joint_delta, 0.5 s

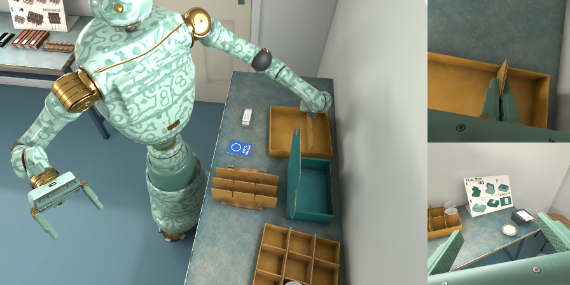R joints -30 41 58 144 -134 62 -27, 368 -439 440, 97 4 -26, 13 -94 32, 110. L joints 40 42 -36 51 66 -117 -15, 413 569 76, -33 43 -84, 79 62 1, 2. Torso joints 435. Base. Camera 832 -346 1123, -47 36 -81, 68 73 -6

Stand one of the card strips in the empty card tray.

L500492500486496505514498 B500500500
